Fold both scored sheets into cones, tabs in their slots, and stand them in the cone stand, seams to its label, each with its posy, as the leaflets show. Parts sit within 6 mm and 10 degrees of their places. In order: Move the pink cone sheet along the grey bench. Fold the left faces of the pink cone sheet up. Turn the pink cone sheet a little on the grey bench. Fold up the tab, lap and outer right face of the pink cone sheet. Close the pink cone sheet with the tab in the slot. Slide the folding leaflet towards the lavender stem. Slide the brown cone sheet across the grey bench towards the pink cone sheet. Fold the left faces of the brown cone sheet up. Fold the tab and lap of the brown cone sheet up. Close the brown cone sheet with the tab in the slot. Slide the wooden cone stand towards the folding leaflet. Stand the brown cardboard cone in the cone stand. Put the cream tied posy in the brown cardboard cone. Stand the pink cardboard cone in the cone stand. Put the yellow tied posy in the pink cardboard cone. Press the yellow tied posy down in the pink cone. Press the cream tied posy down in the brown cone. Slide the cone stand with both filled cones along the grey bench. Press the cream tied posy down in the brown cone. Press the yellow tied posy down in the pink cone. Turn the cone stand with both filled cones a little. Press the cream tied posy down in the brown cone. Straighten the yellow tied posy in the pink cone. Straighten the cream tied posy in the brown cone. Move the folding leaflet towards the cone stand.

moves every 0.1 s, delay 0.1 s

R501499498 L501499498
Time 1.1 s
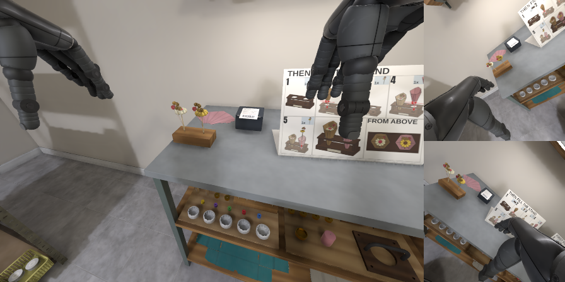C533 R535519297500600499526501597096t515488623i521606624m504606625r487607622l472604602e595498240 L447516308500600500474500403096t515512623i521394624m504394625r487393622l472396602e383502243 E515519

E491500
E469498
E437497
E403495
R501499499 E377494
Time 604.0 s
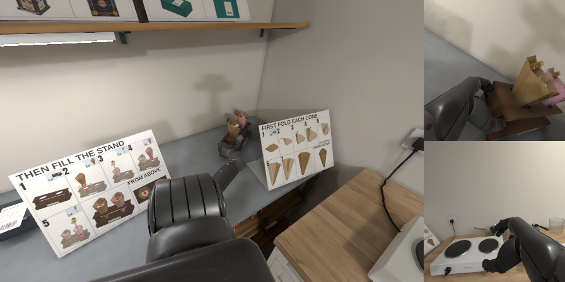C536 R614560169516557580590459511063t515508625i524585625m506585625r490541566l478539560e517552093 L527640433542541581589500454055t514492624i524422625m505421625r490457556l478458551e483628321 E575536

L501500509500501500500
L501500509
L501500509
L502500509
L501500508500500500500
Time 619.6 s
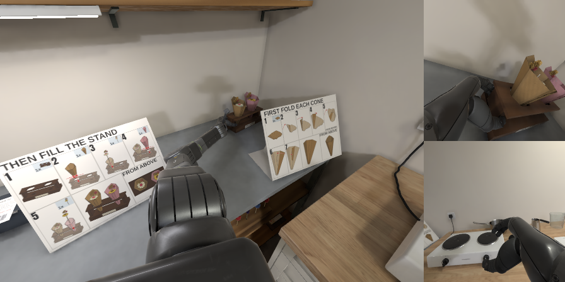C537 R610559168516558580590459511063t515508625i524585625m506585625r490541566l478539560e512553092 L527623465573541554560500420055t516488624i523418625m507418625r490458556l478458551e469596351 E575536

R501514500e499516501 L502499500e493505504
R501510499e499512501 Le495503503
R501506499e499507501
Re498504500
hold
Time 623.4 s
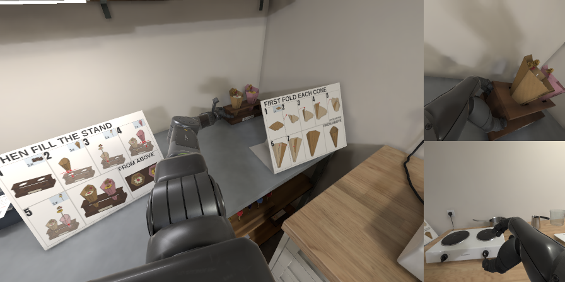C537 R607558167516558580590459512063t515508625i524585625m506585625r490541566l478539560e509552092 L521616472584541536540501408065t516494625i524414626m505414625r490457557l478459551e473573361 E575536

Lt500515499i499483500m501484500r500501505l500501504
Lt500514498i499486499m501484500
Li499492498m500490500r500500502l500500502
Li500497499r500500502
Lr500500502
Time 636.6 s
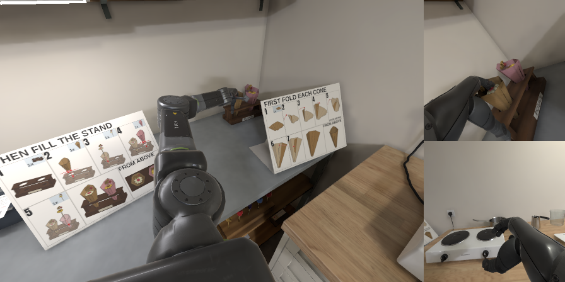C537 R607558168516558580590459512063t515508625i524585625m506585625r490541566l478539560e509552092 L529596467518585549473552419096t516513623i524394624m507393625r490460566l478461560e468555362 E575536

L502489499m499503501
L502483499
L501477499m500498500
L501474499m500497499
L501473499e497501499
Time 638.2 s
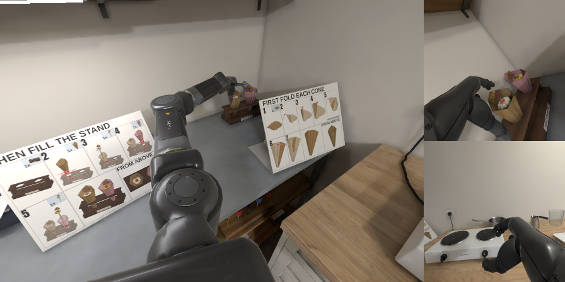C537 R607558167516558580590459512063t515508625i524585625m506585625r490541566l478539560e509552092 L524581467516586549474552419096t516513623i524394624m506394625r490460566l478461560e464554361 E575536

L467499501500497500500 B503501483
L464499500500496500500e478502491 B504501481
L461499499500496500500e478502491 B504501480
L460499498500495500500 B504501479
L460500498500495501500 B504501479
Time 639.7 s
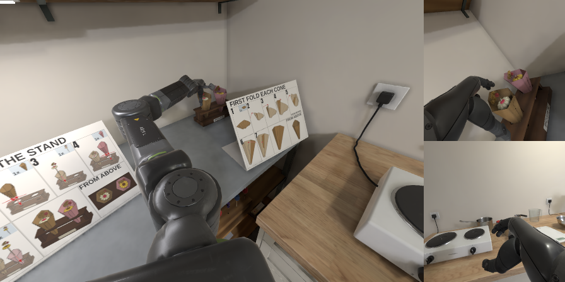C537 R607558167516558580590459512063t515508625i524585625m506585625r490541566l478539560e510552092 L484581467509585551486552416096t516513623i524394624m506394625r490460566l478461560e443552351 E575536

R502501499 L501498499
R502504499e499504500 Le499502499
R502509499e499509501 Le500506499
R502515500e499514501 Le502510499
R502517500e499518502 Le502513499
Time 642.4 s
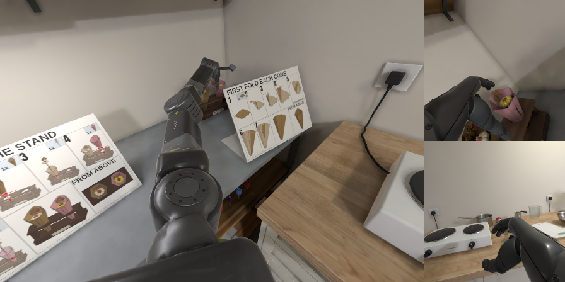C538 R602558166516558580590459512063t515508625i524585625m506585625r490541566l478539560e504553092 L504570482505586551491552415096t516513623i524394624m506394625r490460566l478461560e477554363 E575536

hold
L501499500500500500500
hold
hold
hold
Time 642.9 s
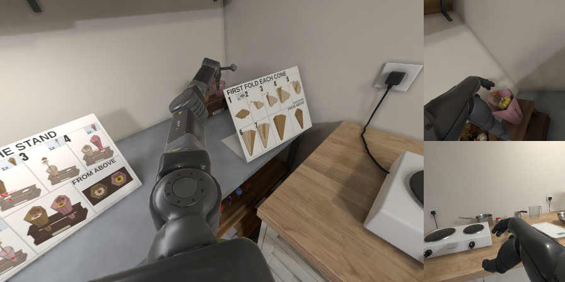C538 R602558166516558580590459512063t515508625i524585625m506585625r490541566l478539560e504553092 L504570483505586551492552415096t516513623i524394624m506394625r490460566l478461560e478554363 E575536

hold
hold
L502498498
hold
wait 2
L501509498
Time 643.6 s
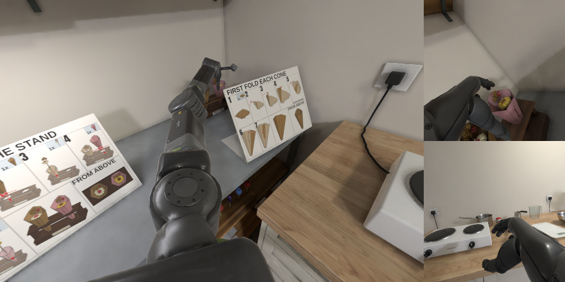C538 R602558166516558580590459512063t515508625i524585625m506585625r490541566l478539560e504553092 L504570482505586551492552415096t516513623i524394624m506394625r490460566l478461560e477554363 E575536

L501520498
R501500499 L500525498
L501524499
L501520499
L501516499
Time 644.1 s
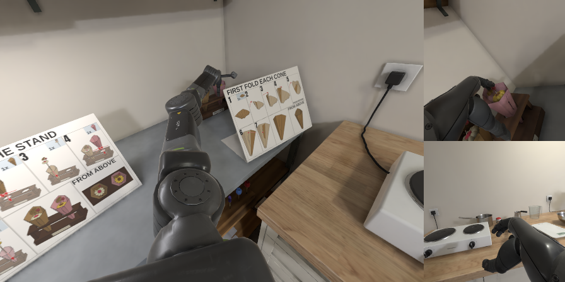C538 R602557166516558580590459512063t515508625i524585625m506585625r490541566l478539560e504553092 L504580482505586552491552415096t516513623i524394624m506394625r490460566l478461560e474556363 E575536

L501513499
L501510499
L500505498500501500500
L499501497500502500500
L498499497500502500500
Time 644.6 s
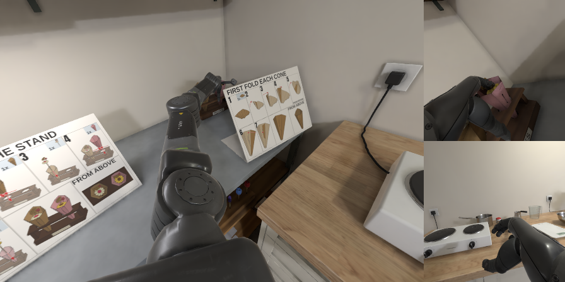C538 R602558166516558580590459512063t515508625i524585625m506585625r490541566l478539560e504553092 L504586482505585552491552415096t516513623i524394624m506393625r490460566l478461560e472556363 E575536

L499500497500502500500
L498500497500503501500
L498499497m500502501
L500499497499502500500
L501499498
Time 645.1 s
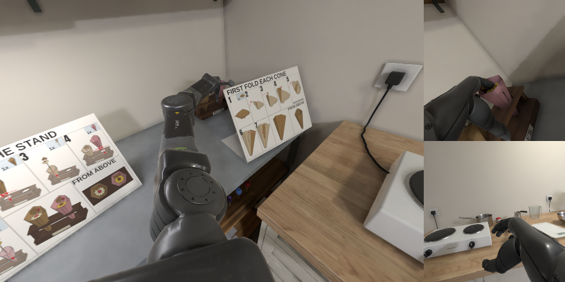C538 R602558166516558580590459512063t515508625i524585625m506585625r490541566l478539560e504553092 L503586481507585552487552416096t516513623i524393624m506393625r490460566l478461560e469555362 E575536

L501497499i500502501
L501494500m501503501
L501489500i500501500
L502483499m500501500
L501477498i500498499m500499499
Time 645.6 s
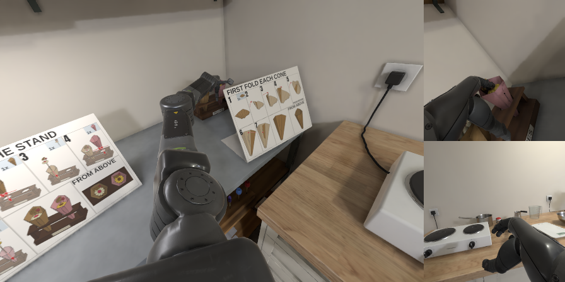C538 R602558166516558580590459512063t515508625i524585625m506585625r490541566l478539560e504553092 L502583481508586551487551415096t516513623i524397625m507395626r490460566l478461560e469554362 E575536

L501473499
L501473499
L502477500
L502486500
L502494499
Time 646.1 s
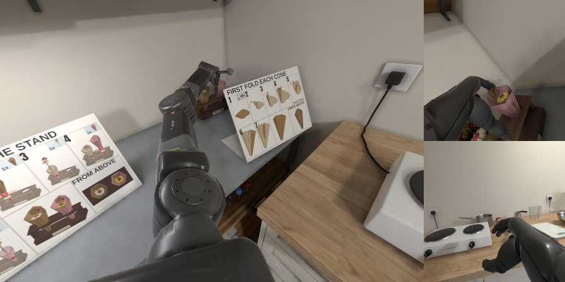C538 R602558166516558580590459512063t515508625i524585625m506585625r490541566l478539560e504553092 L502571481508586551487551415096t516513623i523399626m507394625r490460566l478461560e471554362 E575536

L501498499
hold
hold
L505518503500497500500
L508535505500495500500
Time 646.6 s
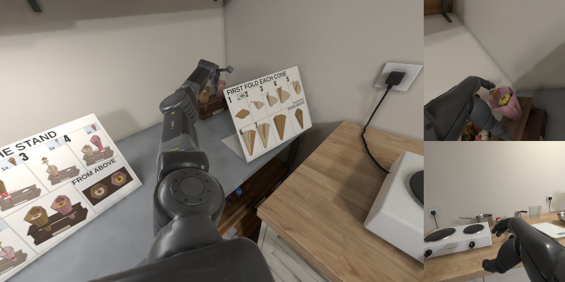C538 R602558166516558580590459512063t515508625i524585625m506585625r490541566l478539560e504553092 L502571481508586551487552415096t516513623i523399626m507394625r490460566l478461560e471554362 E575536

L508536505
L503523502
L500513499
L500508498
L500505498i500495498
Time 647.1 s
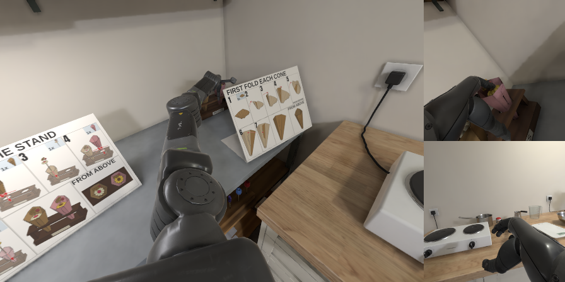C538 R602558166516558580590459512063t515508625i524585625m506585625r490541566l478539560e504553092 L504585482506586551491552415096t516513623i524398625m507394625r490460566l478461560e473556363 E575536

L500503498500501501500
L499502497500502501500i500497499
L498501497m499501501
L498501497499502500500
L499500497
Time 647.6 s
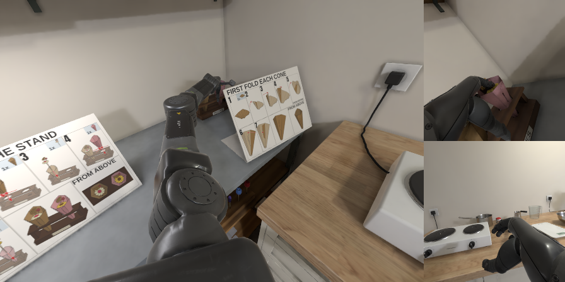C538 R602558166516558580590459512063t515508625i524585625m506585625r490541566l478539560e504553092 L503586481507585552489553416096t516513623i524393624m507392625r490460566l478461560e470555362 E575536

Lm499503501
hold
L501498499
L501495499m500504500
L501489499i500501500
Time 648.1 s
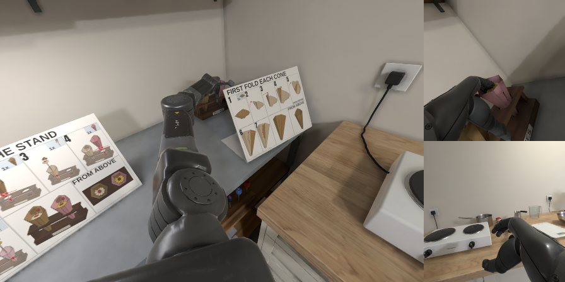C538 R602558166516558580590459512063t515508625i524585625m506585625r490541566l478539560e504553092 L503585481507585552488552415096t516513623i524393624m506393626r490460566l478461560e469555362 E575536

L502483499
L501476499m500499500
L501473499
L502473499
L502477500
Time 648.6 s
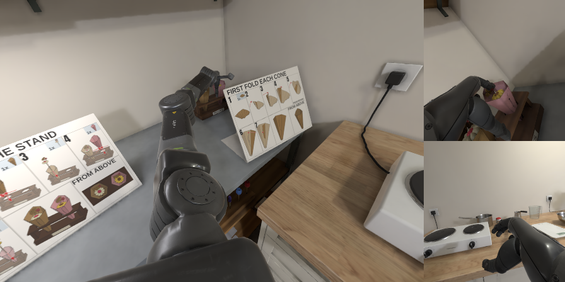C538 R602558166516558580590459512063t515508625i524585625m506585625r490541566l478539560e504553092 L502576481507586551488552415096t516513623i523398626m506395625r490460566l478461560e470554362 E575536

L502486500
hold
hold
hold
L502517500500496500500
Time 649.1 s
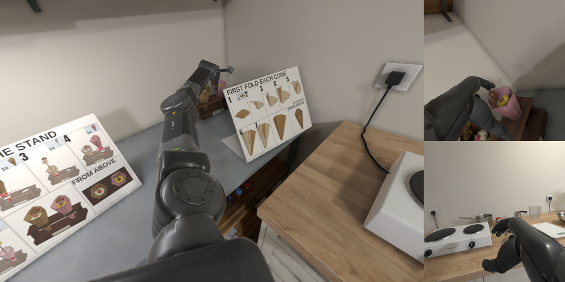C538 R602558166516558580590459512063t515508625i524585625m506585625r490541566l478539560e504553092 L503571481507586551488552415096t516513623i523398626m506394625r490460566l478461560e471554362 E575536

L504533500500493500500
L504533500
L502523500500498500500
L501514499
L501509499
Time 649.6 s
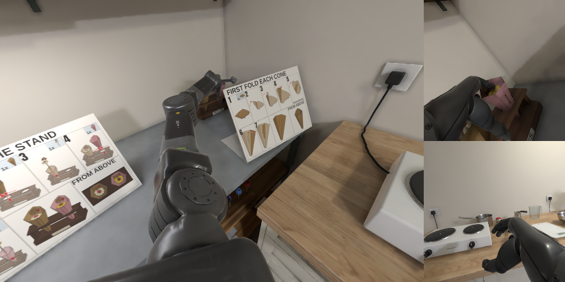C538 R602558166516558580590459512063t515508625i524585625m506585625r490541566l478539560e504553092 L503585481504586552494552415096t516513623i523398625m506394625r490460566l478461560e471555362 E575536

L500505499500503501500
L499503500499506501500i500497499
L498502500499507501500m501500500
L499502500499507500500i500498499
L499501500
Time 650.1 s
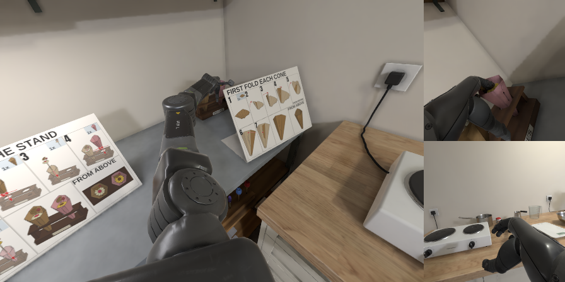C538 R602558166516558580590459512063t515508625i524585625m506585625r490541566l478539560e504553092 L502586481508585551486552416096t516513623i524394624m506392625r490460566l478461560e470555362 E575536

hold
L502498499m500502501
L502495499m500502501
L502489500
L501483499i501497499m500501500
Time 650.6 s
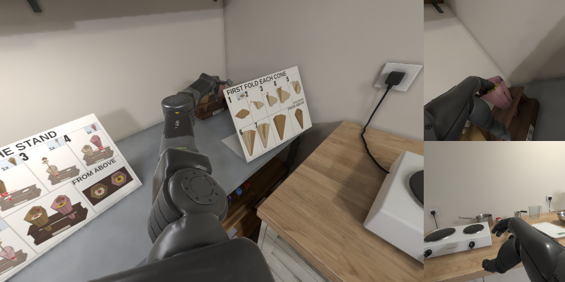C538 R602558166516558580590459512063t515508625i524585625m506585625r490541566l478539560e504553092 L502584481509586551485552416096t516513623i523397625m506394626r490460566l478461560e470555362 E575536

L501477499i501497499
L501474499
L502474499m500499500
L502477499
L501486499
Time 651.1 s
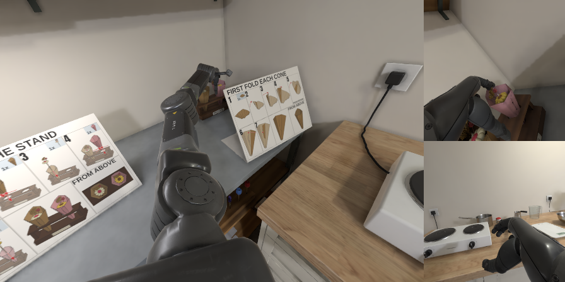C538 R602558166516558580590459512063t515508625i524585625m506585625r490541566l478539560e504553092 L502573481509586551485551415096t516513623i524395625m506394626r490460566l478461560e472554362 E575536

hold
L501498500
hold
hold
hold
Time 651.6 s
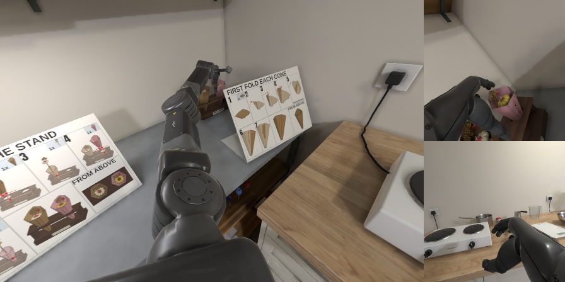C538 R602558166516558580590459512063t515508625i524585625m506585625r490541566l478539560e504553092 L502571481509586551485551416096t516513623i524395625m506394626r490460566l478461560e472554362 E575536

hold
hold
L503499499
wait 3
L494496494
L487495488501499500500
L477492481501495500500
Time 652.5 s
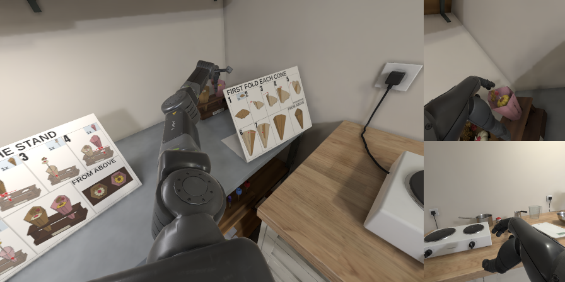C538 R602558166516558580590459512063t515508625i524585625m506585625r490541566l478539560e504553092 L500571480509586551485552416096t516513623i524395625m506394626r490460566l478461560e466552361 E575536

L471494475500493500500
L467499471499491500500
L468506470499490500500
L475514474499492500500
L483519481499495500500
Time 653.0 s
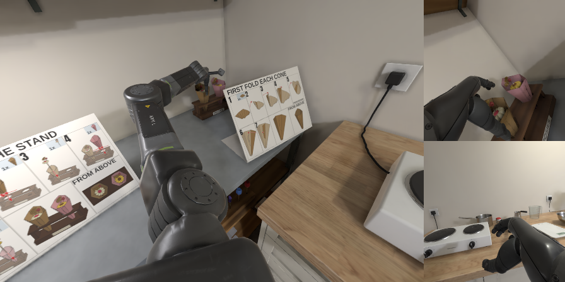C538 R603558166516558580590459512063t515508625i524585625m506585625r490541566l478539560e505553092 L485571468501585552497552415096t516513623i524395625m506394626r490460566l478461560e446541352 E575536

L492522490
L498523496
L501521499
L501517500500500500500
L501513500
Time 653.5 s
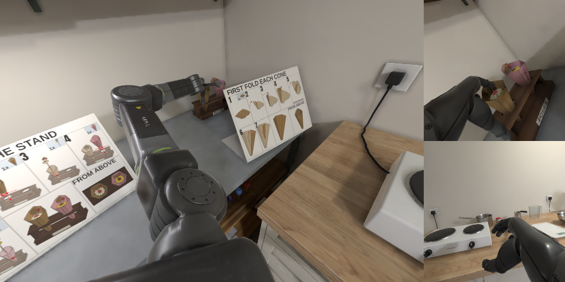C538 R603558166516558580590459512063t515508625i524585625m506585625r490541566l478539560e505553092 L481582464500586552500552414096t516513623i524395625m506394626r490460566l478461560e443542351 E575536

L501510499
L500505499500503500500
L498502499500505500500i500499500m500501500
L497501500499506500500m500503500
L497501500499507501500i499500500
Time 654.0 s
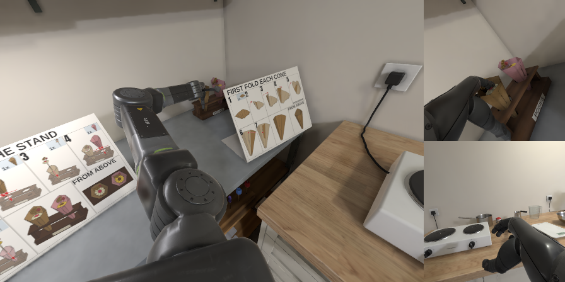C537 R603558166516558580590459512063t515508625i524585625m506585625r490541566l478539560e504553092 L481586464503585552496552415096t516513623i524393624m507391625r490460566l478461560e442542350 E575536

L497500500499507501500m500504500
L497500500500506500500i499502501m500504501
L498500500500504500500m500504501
Lm500504501
L501498499m500504501
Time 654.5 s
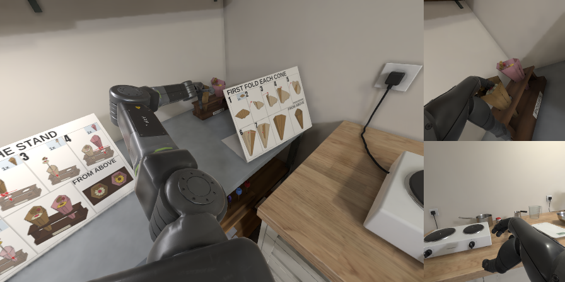C538 R603558166516558580590459512063t515508625i524585625m506585625r490541566l478539560e505553092 L479586465507585552488552416096t516513623i524393624m506392625r490460566l478461560e442540349 E575536

L502495499
L502489500m500504501
L502483500e501491498
L501476499m500499500e500488497
L501473499i501500500m500497500
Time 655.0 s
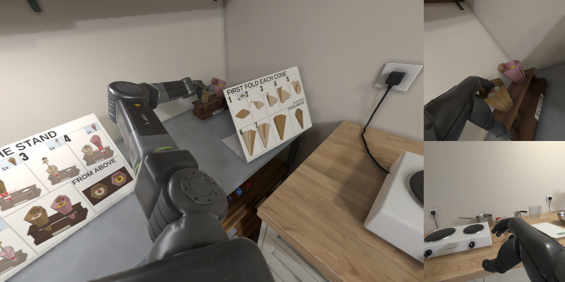C538 R603557166516558580590459512063t515508625i524585625m506585625r490541566l478539560e505553092 L479581464507586551488552415096t516513623i523395624m506397626r490460566l478461560e442537348 E575536

L501473499
L502477499
L502485499i500499500
L501493500
hold
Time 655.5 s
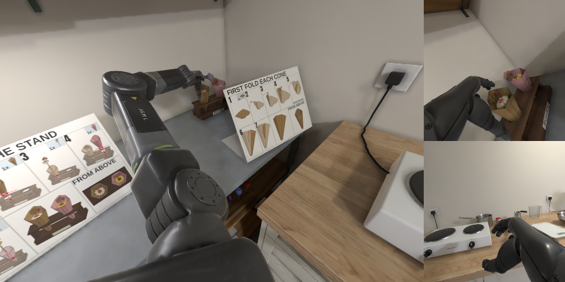C538 R603558166516558580590459512063t515508625i524585625m506585625r490541566l478539560e505553092 L480571464507586551488552415096t516513623i524394624m506394626r490460566l478461560e443532348 E575536

hold
hold
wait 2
L500499499
hold
hold
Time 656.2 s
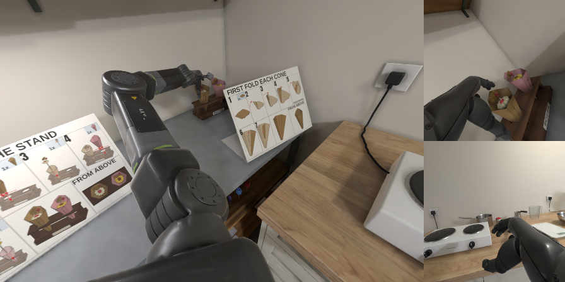C538 R603558166516558580590459512063t515508625i524585625m506585625r490541566l478539560e505553092 L479571464507586551488552415096t516513623i524395625m506394626r490460566l478461560e443532347 E575536

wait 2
R501496499e499497500 L501495499e498498500
R500489499e498491499 L501489499e496493500
R500482499e498483498 L500481499500500499500e495487500
R500477499e499479498 L500476499e495483500
R501474499500500500500e500478498 L501472500e496481500
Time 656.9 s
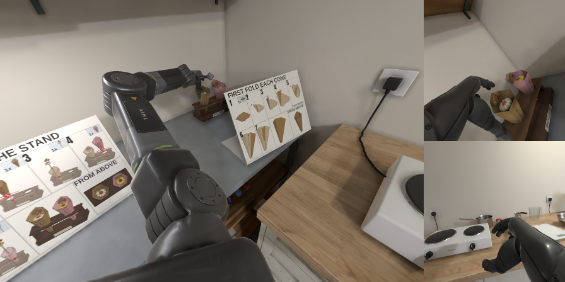C537 R604557167516558580590459512063t515508625i524585625m506585625r490541566l478539560e507552092 L481571465508585551488552415096t516513623i524395625m506394626r490460566l478461560e443532348 E575536

R502475499e500478498 L502474500e496481501
R502477499e500476498 L502476499e496481501
R502479500e499477498 L502478499e496481501
R502480500e499477499 L502478499e497481501
R502481499e499479499 L502479500e497482501
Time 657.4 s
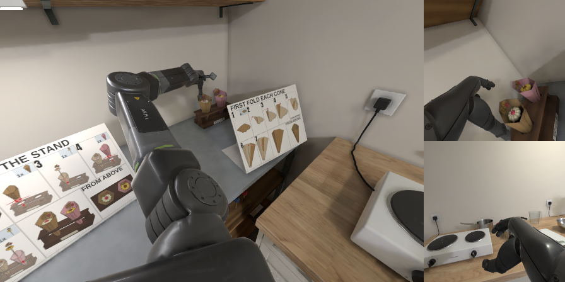C537 R609556168516558580590459512063t515508625i524585625m506585625r490541566l478539560e512552092 L486570466508586551488552415096t516513623i524395625m506394626r490460566l478461560e447534350 E575536

R502478499e499478499 L502477500e497481501
R502478499e499476499 L502477500e497479501
R502479500e499475499 L502477499e498478500
R502480500e499477499 L502478499500500501500e498480500
R502480499e499478499 L502479499e498481500
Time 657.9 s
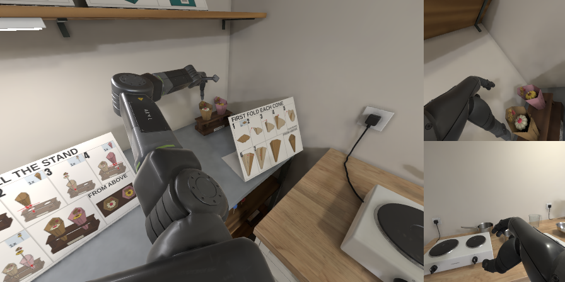C537 R613557169516558580590459512063t515508625i524585625m506585625r490541566l478539560e516552093 L490571467508586551488552415096t516513623i524395625m506394626r490460566l478461560e449535351 E575536

R502480499e499478499 L502478499e498480500
R502481499e499478500 L501479500e498479500
R502485500e499477500 L501482500e499480501
R502491500e498484500 L502489499e499486500
L502496499
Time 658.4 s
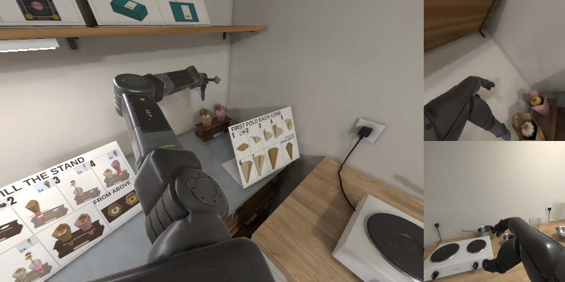C536 R615559169516558580590459512063t515508625i524585625m506585625r490541566l478539560e518552093 L492573468507586551488552415096t516513623i524395625m506394626r490460566l478461560e451537352 E575536

L502499499
hold
hold
hold
hold
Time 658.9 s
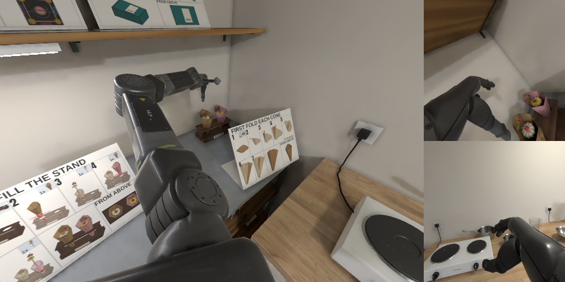C536 R615559169516558580590459512063t515508625i524585625m506585625r490541566l478539560e518552093 L492573467507586551488552415096t516513623i524395625m506394626r490460566l478461560e451538352 E575536

Lr500500501
Li499499500m499500500r500504510l500500502
Li498499499r499490538l501500523
Li498499500m498500500r496463553l498479545
Li498499500r498436541l492445541
Ll492441519
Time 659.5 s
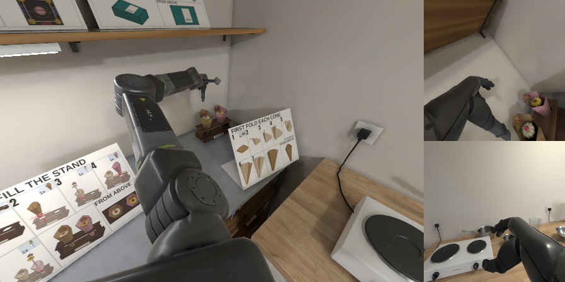C536 R615559169516558580590459512063t515508625i524585625m506585625r490541566l478539560e518552093 L492573467507586551488552415096t516513623i522394624m504394626r487426622l476439606e451538352 E575536

Ll496461499
Lr500488498l500484495
L502498498t499498501i500502501m500502500r500498499l501511503
L511498491t499492502i500508501m500508500r500506499l501509504
L521498483499499499500t500488502i500512501m500511500r500510499
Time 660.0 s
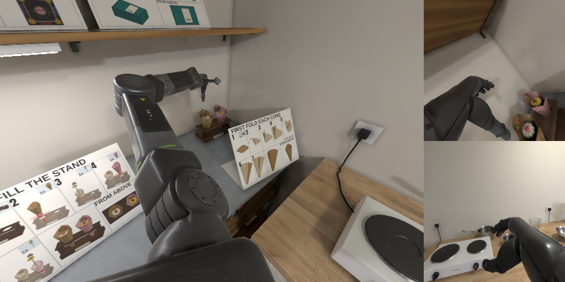C536 R615559169516558580590459512063t515508625i524585625m506585625r490541566l478539560e518552093 L493573466507586551488552415096t515510624i521399626m504397626r487399622l472410608e450537352 E575536

L528498479494496495500t500487501i500511500m500511500r500511500l500505501
L528497478490493491500i500509500m500511500r500512500l500507501
L528498479487492488500i500510500m500511500r500512500l500505500
L527498479487492487500t500496499i500510500m500512500r500512500l500503500
L526498480487491488500t500492499i500509499m500511499r500505500l500504500
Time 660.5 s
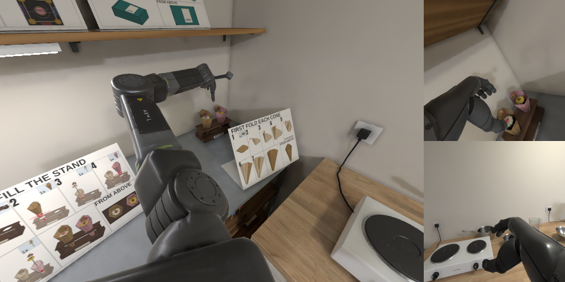C536 R615559169516558580590459512063t515508625i524585625m506585625r490541566l478539560e517552093 L506572455516591538505538408065t515496625i521417626m504416626r487418622l472416609e451538352 E575536

L526498480487491488500t500490500i500504500m500505500r500504500
L527498480486492488500t500490500i500503500m500503500
L527498479486492488500t500498500i500504500m500503500
L526499479487491488500i500501500m500501500
L526499479487491488500t500499500i500501500m500501500
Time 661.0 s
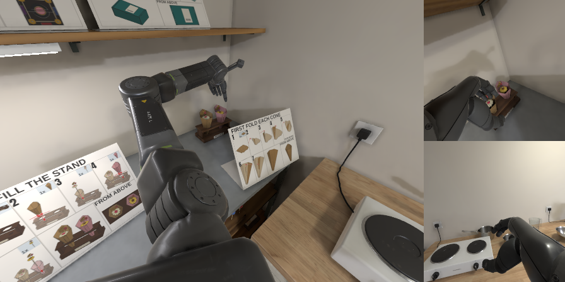C536 R615559169516558580590459512063t515508625i524585625m506585625r490541566l478539560e517552093 L519572444532593520525512404048t515487625i521424625m504423625r487422622l472420610e455540355 E575536

L526498480487491488500t500497500i500499500
L526498480487492487500
L526500480487492487500
L527501479487492488500m500499500
L527503480487491488500
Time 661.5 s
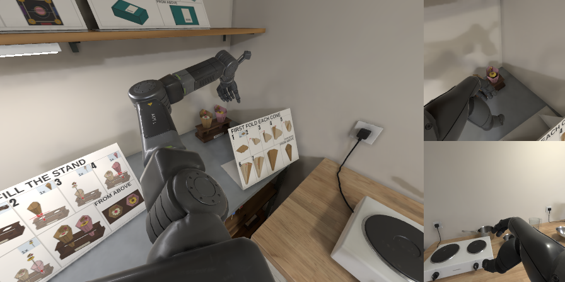C536 R615559169516558580590459512063t515508625i524585625m506585625r490541566l478539560e517552093 L532572433550587505539483409046t515484625i521423626m504423625r487422622l472420610e460544358 E575536

L527505481487491488500
L525509482487491488500
L525513483487492488500
L524519486490494491500
L523523488494496494500
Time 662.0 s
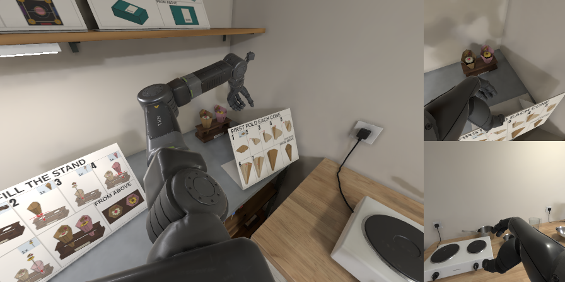C536 R615559169516558580590459512063t515508625i524585625m506585625r490541566l478539560e517552093 L545577424566575496545456422046t515484625i521423626m504422625r487422622l472420610e463547360 E575536

L519523491497498497500
L515518493
L510510496
L504504498
hold
